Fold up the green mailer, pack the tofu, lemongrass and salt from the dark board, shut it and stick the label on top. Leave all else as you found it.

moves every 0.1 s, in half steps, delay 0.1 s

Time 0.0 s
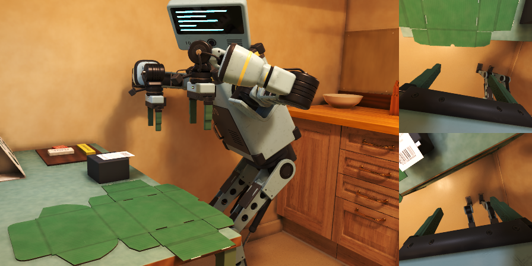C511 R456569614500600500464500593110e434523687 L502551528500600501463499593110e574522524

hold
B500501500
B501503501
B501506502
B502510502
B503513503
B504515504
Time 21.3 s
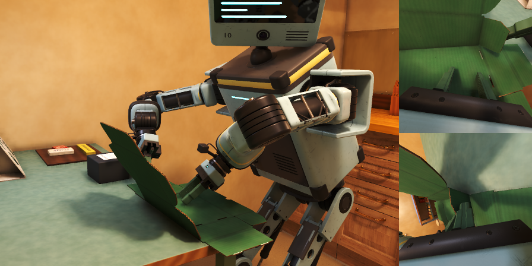C511 R464591517510569429461569561000e450548634 L489601505426565483479501598050e534534445

R519498442505512517500
R508508440507510517500
R498516442508506514500
R492518454508502510500e494502440
R491516467507502506500e496496458
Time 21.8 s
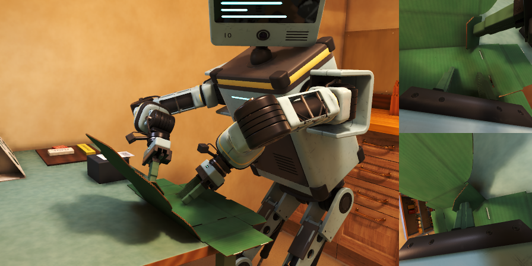C511 R467592502493574433456558568000e447552614 L489601505426565483479501598050e534534445

R493510483
hold
hold
hold
hold
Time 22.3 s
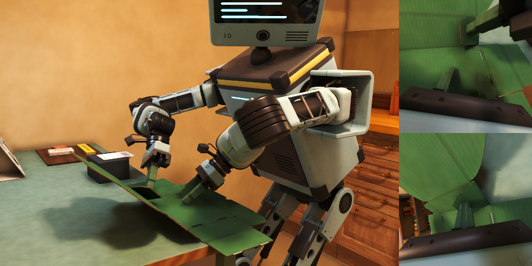C511 R467594499491575434456556570000e447552608 L489601505425565483479501598050e534534445

hold
R497504497
hold
hold
hold
R501496508497500499500
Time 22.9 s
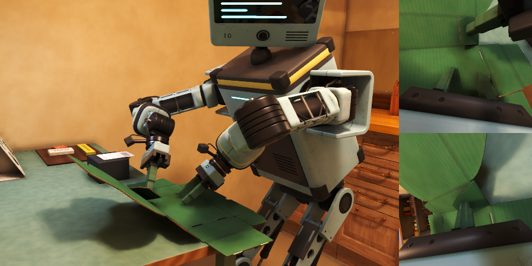C511 R466594499491575434456556570000e447552608 L489601505425565483479501598050e534534445

R506490519495500498500
R507486534492500497500
R506486545491502495500
R497488551495502498500
R488494550
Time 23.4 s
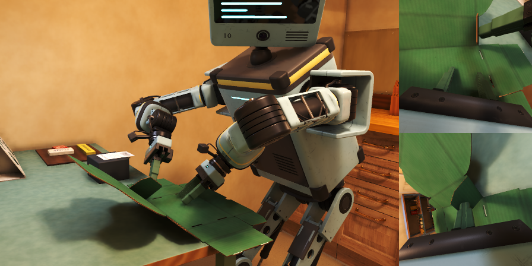C511 R468591508493571430458561567000e447552617 L489601505425565483479501598050e534534445

R478500546502502506500
R468504543504504509500e507484543 L504522498
R467504546504506509500e508482546 L504514498
R471500551504504509500e513484551 L504504498
R482496551502502506500e514484555 L503484497
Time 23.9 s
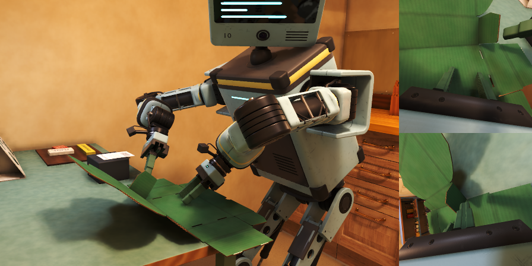C511 R461590521486572432456557569000e449549631 L489601505426566483479501598050e534534445

R493492542e514486544 L501462497
R499494524e508490525 L500454500
L500460500
L500478500
hold
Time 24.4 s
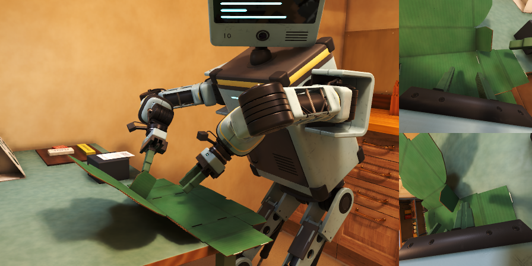C511 R460589529484572432455556570000e452546641 L489592505427567484478500598050e536527443

L500500500
hold
hold
hold
R501500502
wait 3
R500496500 L500496500e507514495
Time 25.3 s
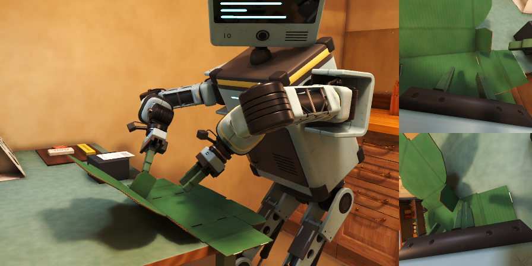C511 R460589529484572432455556570000e452546641 L489592505428567484478500598050e536526443

R500484500e507510501 L498484501e521544483
R499470498499500503500e514514503 L497470499499500503500e535558479
R500458500e516502502 L499458498e541552485
R500446500e515488500 L497446499e540538492
R500450500e515484500 L498448501e537526500
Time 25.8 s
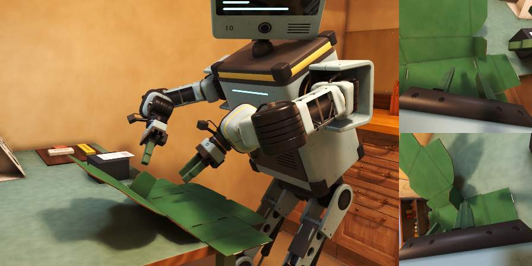C511 R460581529483571432455556569000e454546642 L489584505427567484478500598050e543536439

R497452499e515476500 L497450499499500503500e532510504
R497456499498502501500e515472500 L499456498e531498507
R500458500e516470502 L500458500e530494509
R503456501e515470500 L501456502e531494511
R500456500e517470499 L500458500501500502500e531492513
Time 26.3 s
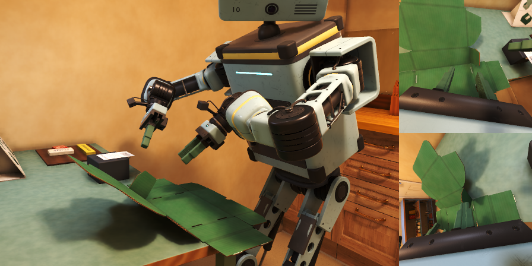C511 R459567529483571431455556569000e458540642 L489570505427566483478501598050e552538441

R500462500e518470501 L500462500e533488512
R500464500e520470500 L500462500e535488516
R500464500e523474499 L500462500e539494521
R503468501e526478500 L500468500e543498525
R501480502502500499500e530482500 L501480502e546502528
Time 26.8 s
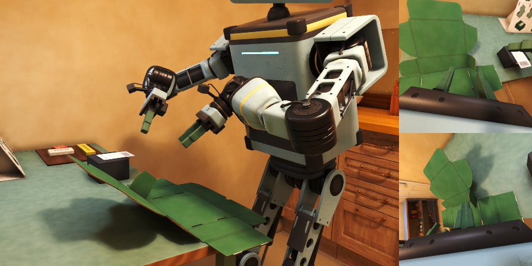C511 R459556529483571431455556569000e463531642 L489559505426565483478501598050e561535445

R501496502503500497500e530494499 L503494501501500497500e545518531
R501508502e519508499 L503506501e530528525
L502510499501500497500e511522511
hold
R499492498
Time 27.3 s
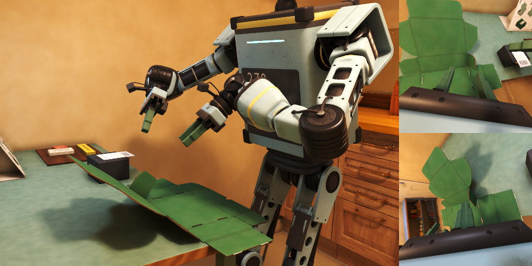C511 R460556529484572432456556570000e469531642 L489559505428567484479500598050e570540451

hold
R509504501
R525514503500500504500
R548528502502500510500 L499504498501500497503
R571544503501500513500 L501514491501502491500
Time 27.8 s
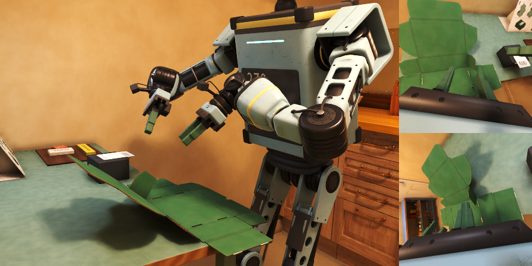C511 R464558529482572433454555570000e470532642 L489558505428567484479500598050e570539451

R584554504502500514500 L501530482501504482506
R588554504502500516500 L501544476504506472500
R588554504501500517500 L499552472504508468510
R586554503500500515500 L500554470504508468500
R587554505502500514500e553556487 L500554470505508465504
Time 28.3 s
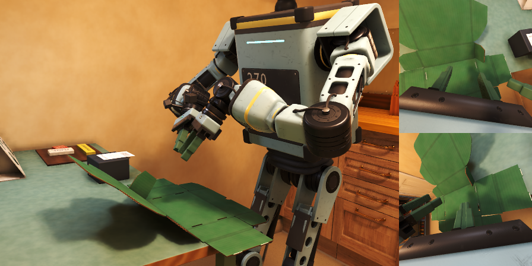C511 R487573531472569433447547571000e480546640 L489569499444582489484502599060e571538449

R587554505502500516500e557554485 L500554470505508465500
R583558502502500514500e562552487 L501554471503508466504
R581562501501500513500e565548490 L501556471503508466500
R575568499501500508500e564542493 L499558472505508470500
R568578498500500504500e560534493 L501564476505506474500
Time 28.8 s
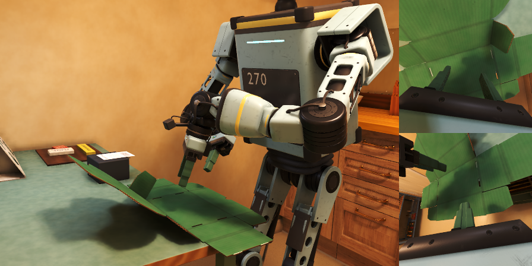C511 R511589532464566434441539571000e496561637 L490585490473596497491501600068e569536449

R556580494e541524489 L501568482501504482500
R537574489500500500500e524514484 L500564494501502491500
R515568485e515510483 L500556500499500498503
R499564483e510508483 L500538500
R489554479e502506480 L500526500500500500500
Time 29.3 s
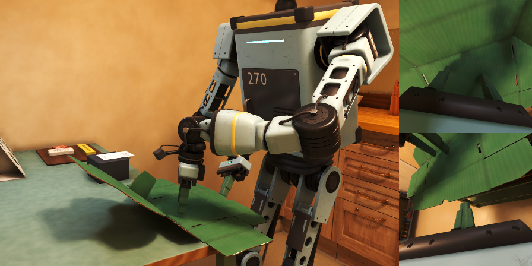C511 R521610529463565434441538571000e507567634 L490602487484599499494500600071e567539453

R475534467 L497516499
R469518463 L497518499
R470506469
R477500477
hold
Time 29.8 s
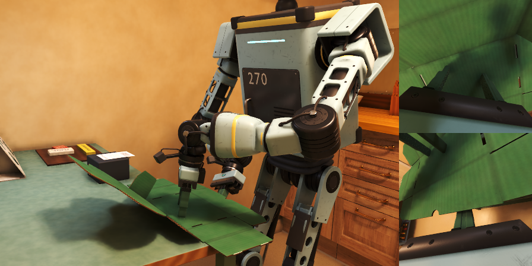C511 R515617521463565434441538571000e506568627 L490603487484599498494501600071e567540454

hold
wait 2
R495498498
hold
R495498498
hold
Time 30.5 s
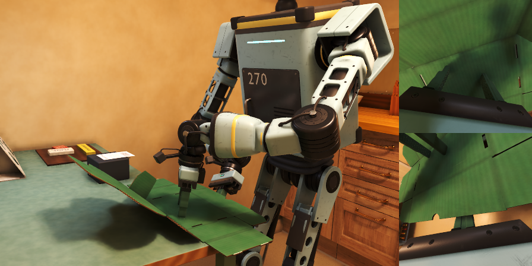C511 R514616520463566434441538571000e505568626 L490603487484599498494501600071e566540454

hold
hold
R497488499 L497518499
R500472500 L497520499
R501458502e487494501
R501448502e484494498
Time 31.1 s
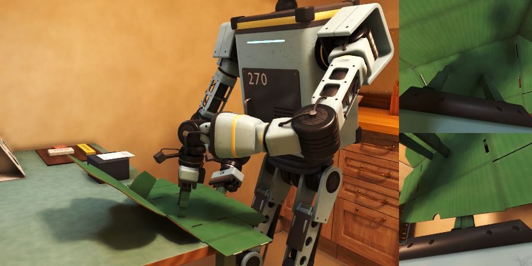C511 R515613520463566434441538571000e505568627 L490603487484599498494501600071e566540454

R497442497e485494495
R490442491e485494491
R480444484e481492486
R474448480e478490483
R464458476e474488480
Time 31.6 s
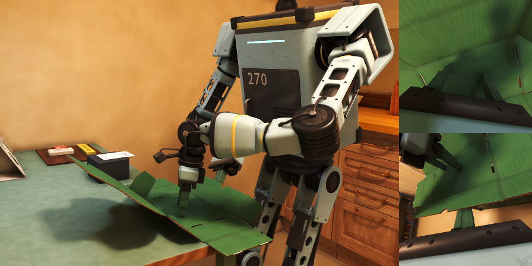C511 R513599520463566434441538571000e500566625 L490603487484599498493501600071e566540454

R457466470e474488478
R450478469e474488478 L504522500
R448492468e476486479
R453508470e482490484
R459516474e488492488
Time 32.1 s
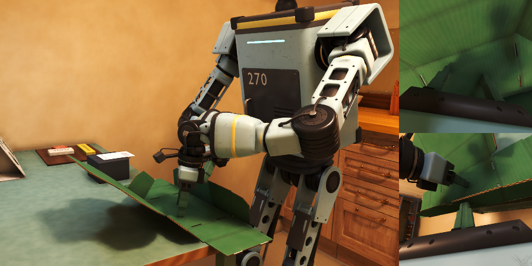C511 R503592513463566434441538571000e494563619 L489603487483599498493501600071e566540454

R468518481e492496490
R478514488
R486508493
hold
R492502497
